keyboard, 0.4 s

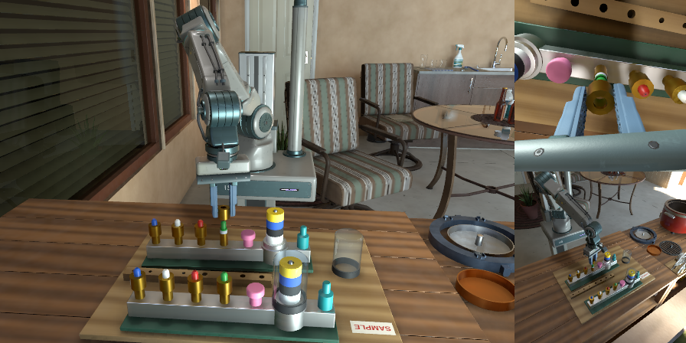R -72 369 756, 0 100 -1, -98 -1 -20, 27. Base. Camera 1308, 0 34 94, 100 0 0

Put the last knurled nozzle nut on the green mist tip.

> a1 f11 x4
